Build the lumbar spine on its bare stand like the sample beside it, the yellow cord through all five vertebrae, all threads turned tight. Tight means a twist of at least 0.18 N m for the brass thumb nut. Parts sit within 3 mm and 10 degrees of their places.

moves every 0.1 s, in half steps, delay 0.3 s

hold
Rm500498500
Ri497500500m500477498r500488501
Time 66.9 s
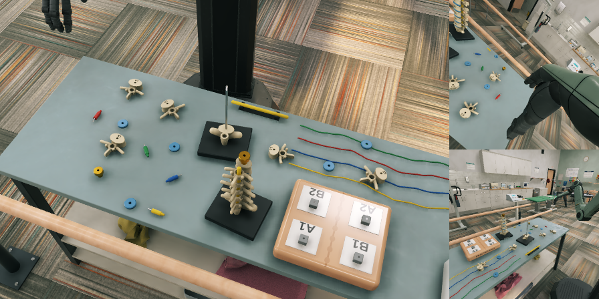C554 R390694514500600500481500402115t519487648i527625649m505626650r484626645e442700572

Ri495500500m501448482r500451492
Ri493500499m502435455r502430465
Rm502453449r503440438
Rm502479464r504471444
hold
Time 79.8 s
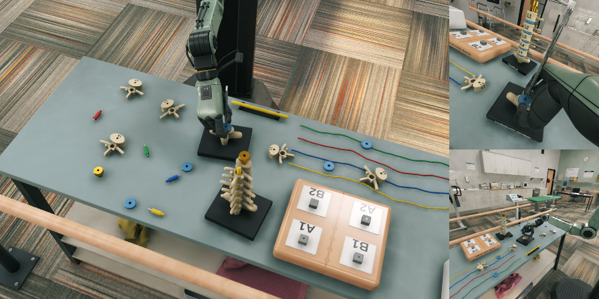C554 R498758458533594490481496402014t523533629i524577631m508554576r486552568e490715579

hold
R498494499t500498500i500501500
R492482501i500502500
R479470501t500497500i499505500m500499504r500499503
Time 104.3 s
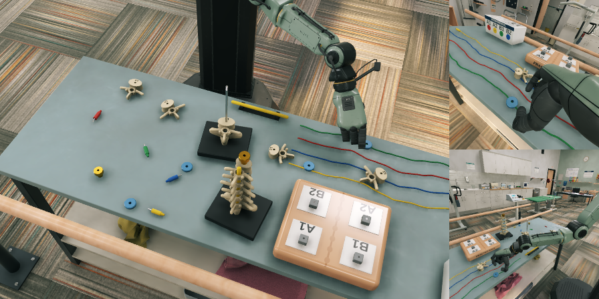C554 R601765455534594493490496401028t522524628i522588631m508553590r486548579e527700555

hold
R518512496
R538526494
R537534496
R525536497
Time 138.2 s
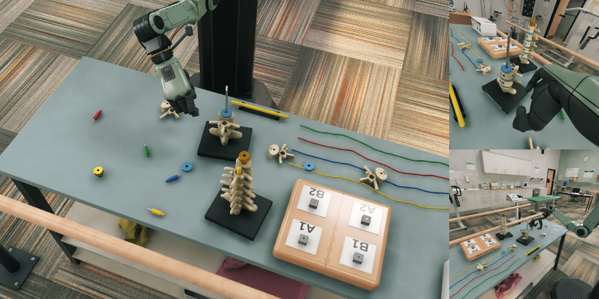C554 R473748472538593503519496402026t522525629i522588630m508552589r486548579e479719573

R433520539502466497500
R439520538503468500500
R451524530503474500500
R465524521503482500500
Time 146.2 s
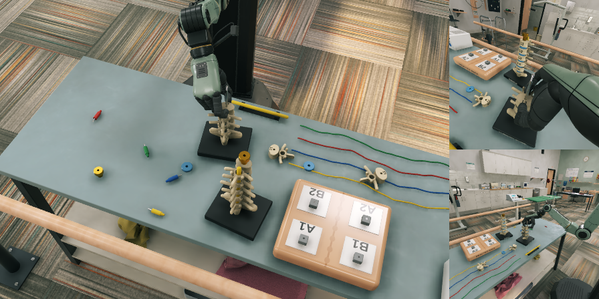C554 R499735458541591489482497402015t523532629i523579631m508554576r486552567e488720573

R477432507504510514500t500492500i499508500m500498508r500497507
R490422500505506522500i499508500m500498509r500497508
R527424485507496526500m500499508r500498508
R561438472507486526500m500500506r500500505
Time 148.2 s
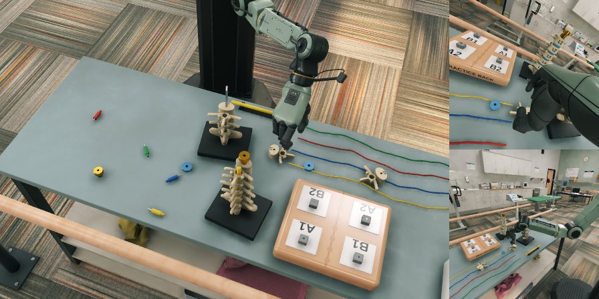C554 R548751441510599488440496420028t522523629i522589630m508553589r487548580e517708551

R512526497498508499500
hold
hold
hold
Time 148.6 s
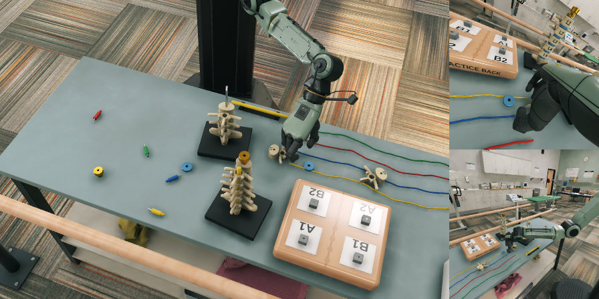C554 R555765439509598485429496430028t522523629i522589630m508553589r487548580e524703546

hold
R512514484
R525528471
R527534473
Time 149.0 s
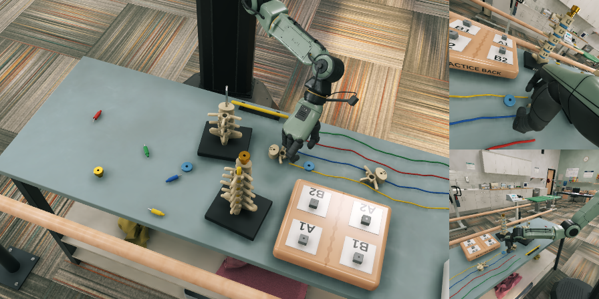C554 R555765439509598485428496430028t522523629i522589630m508553589r487548580e524702545

R518536481
R507530491
R501524498
hold
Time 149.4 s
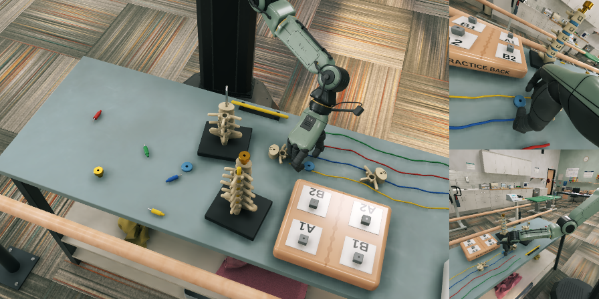C554 R560771434509598485428496430028t522523629i522589630m508553589r487548580e529696539

R499506502
hold
Rt501500501
Rt501501501i500498500
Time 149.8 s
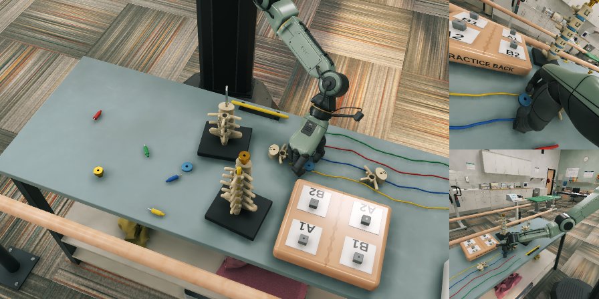C554 R560774433510598485428496430028t521524628i522589630m508553589r487548580e531691535

Rt501505500i501495500
Rt501505500
Ri501495500
Rt500503501i500495500
Ri500495500
Rt500503500i500495500
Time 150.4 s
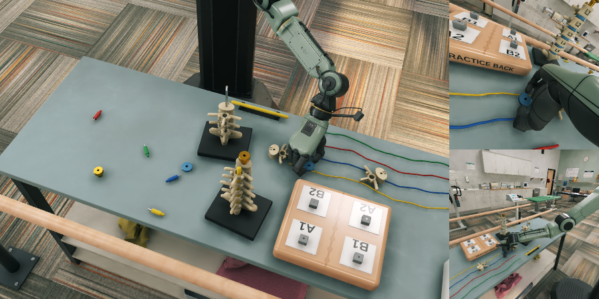C554 R560775433510598485428497430023t522527628i523585630m508553589r487548580e531691535

Rt500503500i501495500
Rt500504500i501495500
Rt500500501i500499499
Rt500503499i500497498m500500498r500500498
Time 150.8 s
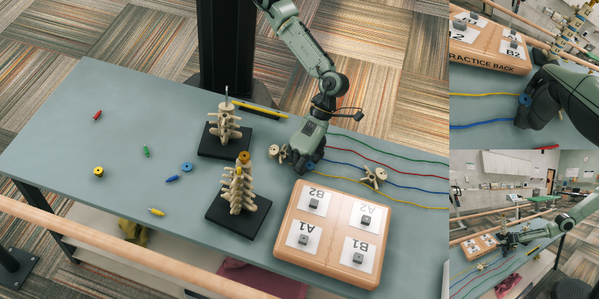C554 R560775433510598485428496430017t522530628i523579630m508553589r487548580e531691535

Rt500502499m500499496r500500496
R499504502
R499492502t500503499i501495498m500500496r500500497
R496476502m500500496r500501497
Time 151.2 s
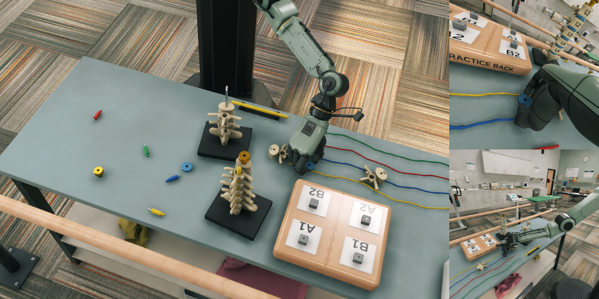C554 R560775433510598485428496430015t522531629i523577630m508553589r487548579e531691535

R492458501t500504499i501494498r500501497
R486444502m500500496r500501497
R471440505m500500496r500501497
R456440504500498500500i501493498r500501497
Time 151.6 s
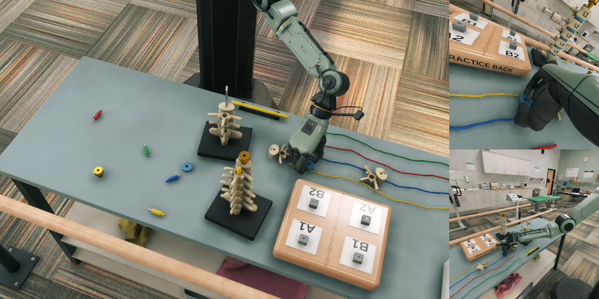C554 R560772433509598485428496430013t523533628i523577630m508552584r487549575e530693537

R449442506500494500500t499505498i501492497m500501497r500501497
R447440509500490500500r500501497
R445442515500486500500t500506497i502491496m500501498r500501498
R441440520502480501500
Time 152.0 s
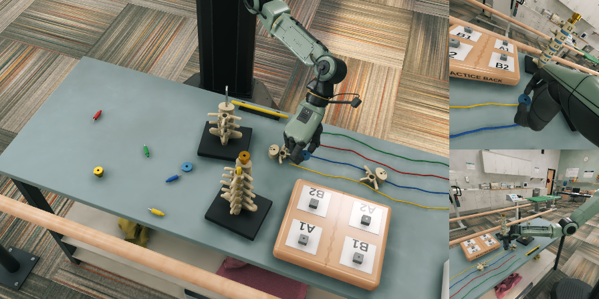C554 R554760434510598485429496430013t523533629i523577631m508552579r486550571e525700542

R437438524502476501500m500501499
R433434526500472500500
R431430529500470500500
R430428531502468501500
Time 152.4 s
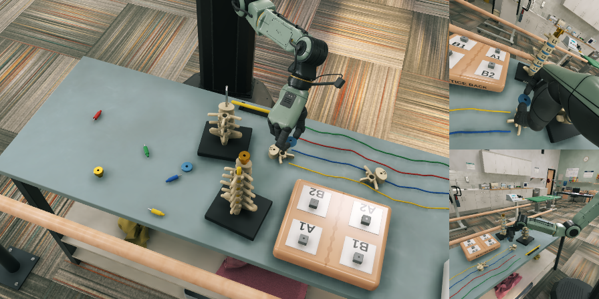C554 R542746437511598486437496422013t523533629i524577631m508553577r486551568e516707548

R430428531502466501500
R428430533501468498500
R427432534501470498500
R427432534502476501500
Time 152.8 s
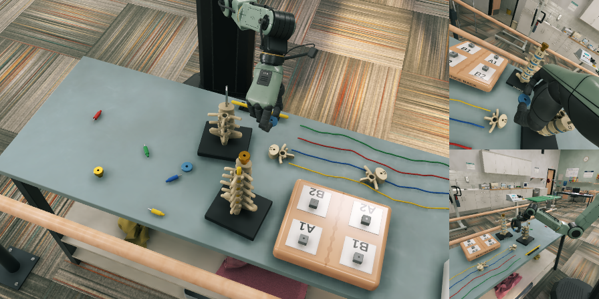C554 R527731444514598488456496410013t524533629i524577631m508554576r486551568e506712554

R425436537502482501500
R430452537503488500500
R441478533
R461496520
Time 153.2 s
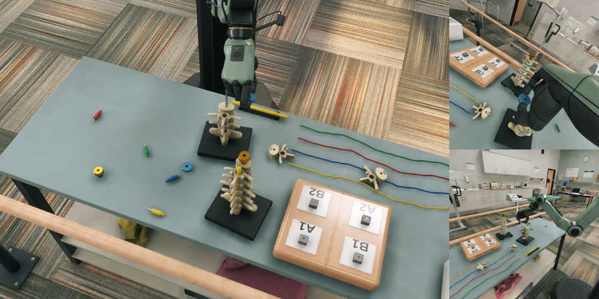C554 R511716451516598491477495403013t524533629i524577631m508554576r486551568e497713555

R484502508500502500500t498504498i501492496
Rt498503498i501493497
Rt498501499i500495498
Rm500499501r500500501
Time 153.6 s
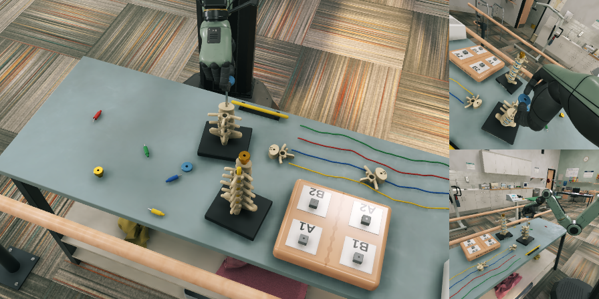C554 R499709458517598493482496402013t524533629i524577631m508554576r486551568e491714555

R498504499m500499502
R498512499
R498518499
R498518499
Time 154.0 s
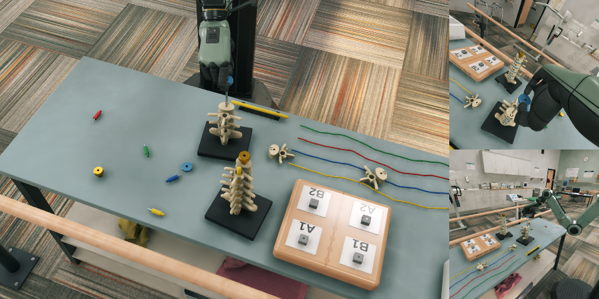C554 R498709458516598493481496402013t523533629i523577631m508554576r486551568e491714556

R500518500
R500520500m500500501r500499501
R500534500i501494497
R500552500
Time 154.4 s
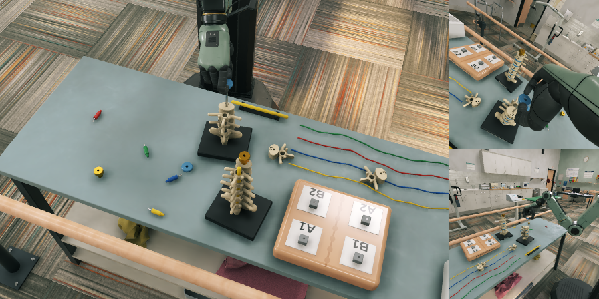C554 R498713458516598493481496402013t522533629i523577631m508553578r486551569e491715557

R499564502i501495497
R499566502
R500556500t499502499i501494497m500500499r500501499
R500538500t499503498i501493497m500500498
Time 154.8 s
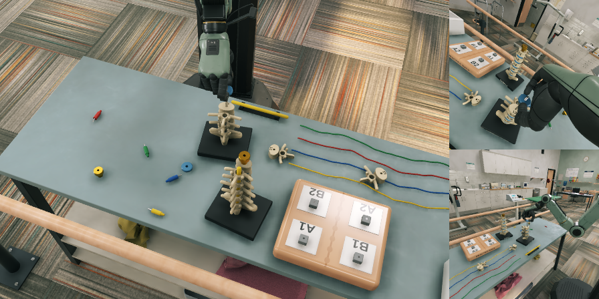C554 R498720458516598493481496402013t522533629i523577631m508553579r486550570e491717562

R499520502t499502499m500501498r500501498
Rt499501499i501495498r500500499
R500502500m500500501r500500501
Rt499502499i501494498
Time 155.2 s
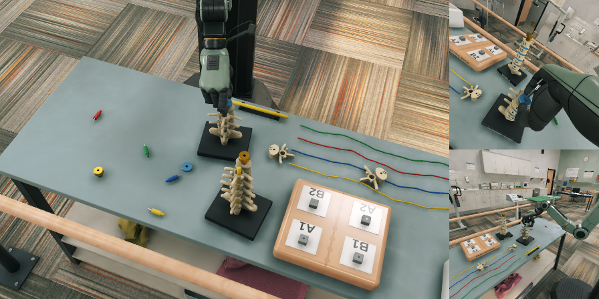C554 R498732458517598493481496402013t522533629i523577631m508553578r486551569e492719568

Ri501493497m500499500r499500500
Rt500501499i501497499m500500499r500500499
R500500500t500500499i500501500
R500498500t500499500
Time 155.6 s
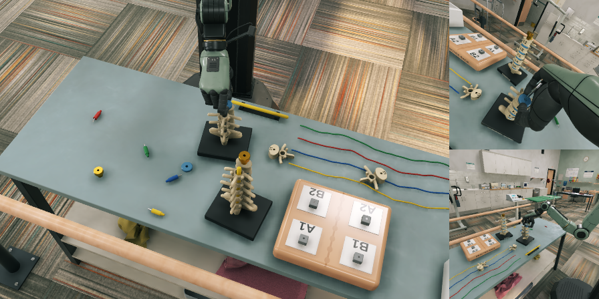C554 R498733458516598493481496402014t522533629i523577631m508554578r486551569e492719569

R498496499
R496488499500502500500t500498500i500501500
R492472501500504500500t500497500i499504500m500500503r500499503
R484464500500512497500t500494500i499507500m500500507r500499506
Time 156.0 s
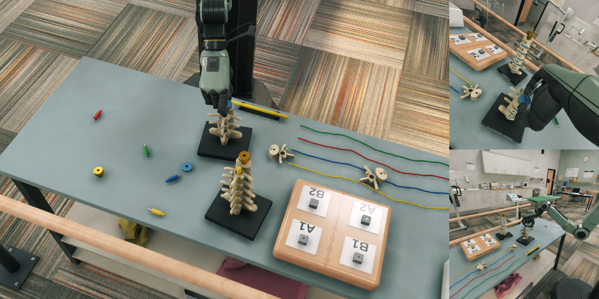C554 R498733458516598493481496402014t522532629i523578631m508554577r486551568e492719569

R476470499499524494500t499492500i498510499m500500507r500497508
R470480499499532494500i499507499m500500507r500498507
R468484498498536496500t500498500m500499506r500499505
R467486497498536496500i500501500r500500503
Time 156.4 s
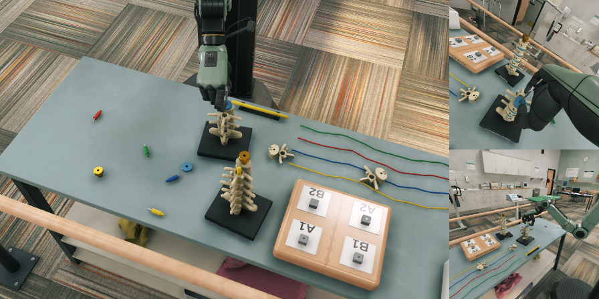C554 R496728458517598492477496403020t522529629i523582631m508553580r486550571e491718567

R467486497498534496500m499499503r500500502
R464484494498534496500
R459478491497536498500m500500501
R450470489497536498500
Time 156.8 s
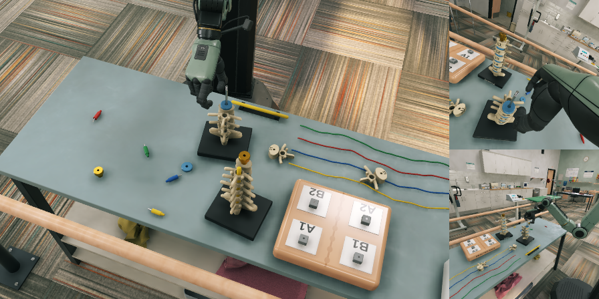C554 R489724457518597486452496412028t522524629i522589630m508552588r486549579e491718565

R441462484495534496500
R434458484495534496500
R432460487495534496500
R433462488497536498500
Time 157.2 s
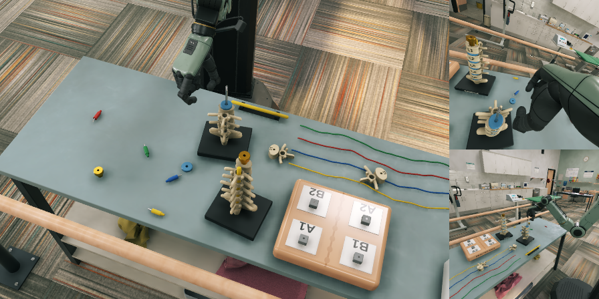C554 R480719455517596479430496428027t522524629i522589630m508552589r486548580e491716561

R432462490496536499500
R436462490496534499500
R442468493496530499500
R457476494497522500500
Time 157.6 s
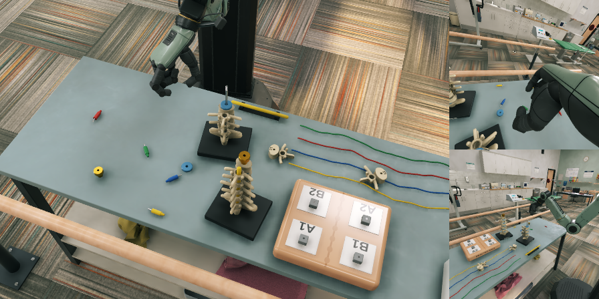C554 R465710451513595471414497450027t522524629i522589630m508552590r486548580e488712553

hold
hold
R502500501
hold
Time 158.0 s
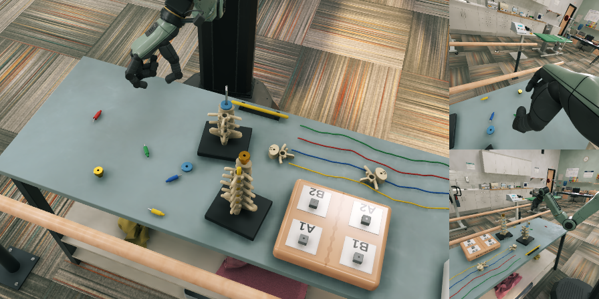C554 R452703449508594466405497470027t522524629i522589630m508552590r486548580e485708546

B500500502
B501500506
B502500513
R501500498 B504500520
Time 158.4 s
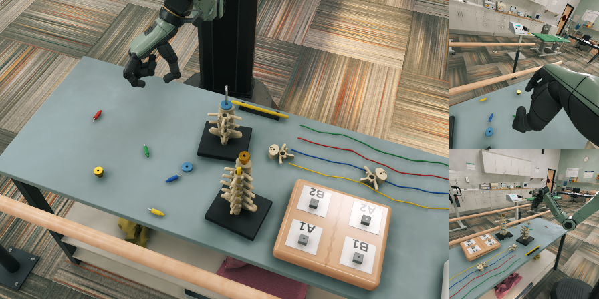C554 R452703449507594466405496470027t522524629i522589630m508552590r486548580e485708546

B505500526
R502500497 B506500532
R503500500 B506500538
B507500544
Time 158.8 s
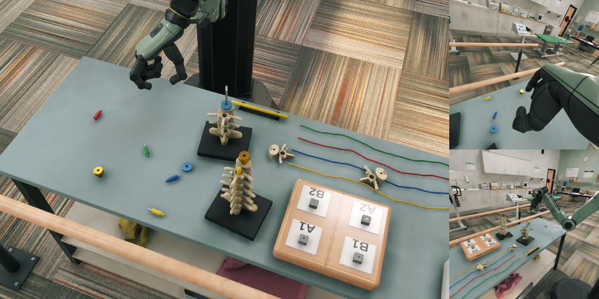C554 R458703447508594466406496467027t522524629i522589630m508552590r486548580e487708544

B508500549
B509500554
R501500498 B510501557
B511501560
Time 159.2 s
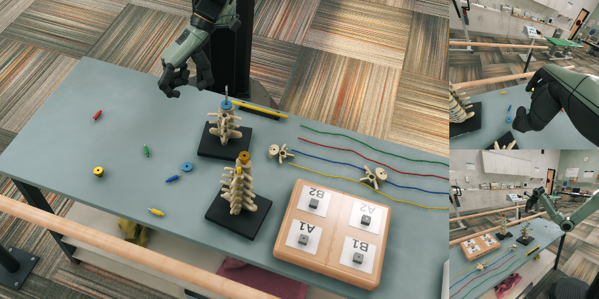C554 R477703441512594468410497456027t522524629i522589630m508552590r486548580e495708541

B511501563
B511501565
R502500501 B511501567
B512501567
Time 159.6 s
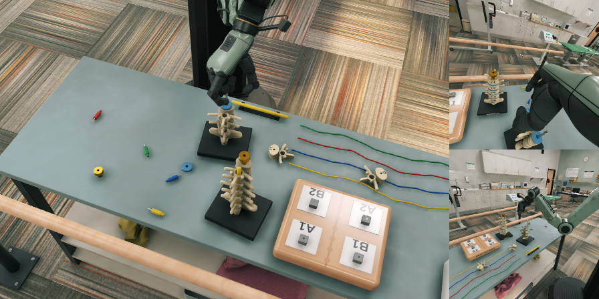C554 R508703436517594470419496441027t522524629i522589630m508552590r486548580e508708538

B512501568
B512501567
B511501566
B511501564
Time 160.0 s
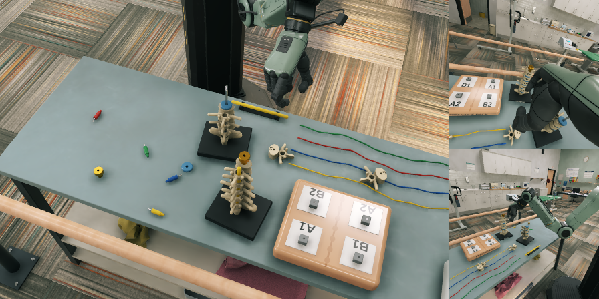C554 R545703437523594474433496426027t522524629i522589630m508552590r486548580e524708537

B511501562
B510501559
B509501555
B509501551
